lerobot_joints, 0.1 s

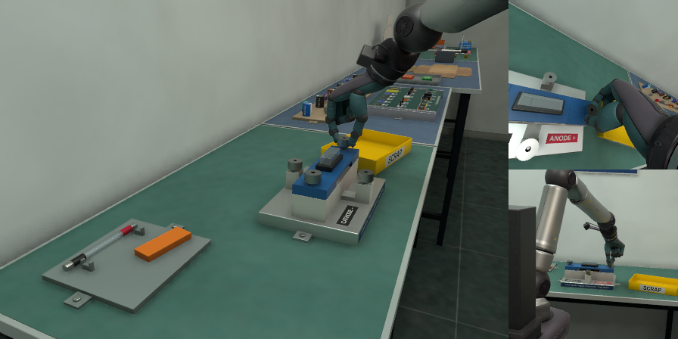R joints 17 22 1 96 7 26 -11, 599 -124 104, 0 0 -100, 99 -17 0, 10, tips 15 30 124, 15 64 125, 7 45 63, -10 43 56, -22 42 51. Torso joints 555. Camera 269 613 346, 56 -75 -36, -80 -60 0
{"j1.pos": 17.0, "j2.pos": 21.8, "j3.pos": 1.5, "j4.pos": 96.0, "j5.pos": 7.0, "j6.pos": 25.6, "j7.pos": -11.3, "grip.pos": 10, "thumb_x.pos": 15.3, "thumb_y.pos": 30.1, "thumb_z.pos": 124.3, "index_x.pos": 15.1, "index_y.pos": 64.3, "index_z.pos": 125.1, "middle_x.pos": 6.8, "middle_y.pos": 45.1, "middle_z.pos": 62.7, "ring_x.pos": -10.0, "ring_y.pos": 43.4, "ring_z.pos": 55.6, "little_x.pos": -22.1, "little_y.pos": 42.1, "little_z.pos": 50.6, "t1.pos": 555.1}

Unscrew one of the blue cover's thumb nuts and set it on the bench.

{"j1.pos": 28.1, "j2.pos": 23.3, "j3.pos": 12.4, "j4.pos": 94.0, "j5.pos": 14.2, "j6.pos": 28.9, "j7.pos": -30.3, "grip.pos": 0, "thumb_x.pos": 16.5, "thumb_y.pos": 49.0, "thumb_z.pos": 118.1, "index_x.pos": 18.4, "index_y.pos": 44.8, "index_z.pos": 118.2, "middle_x.pos": 6.8, "middle_y.pos": 44.8, "middle_z.pos": 62.9, "ring_x.pos": -10.4, "ring_y.pos": 42.8, "ring_z.pos": 55.8, "little_x.pos": -21.7, "little_y.pos": 42.1, "little_z.pos": 50.5, "t1.pos": 555.4}
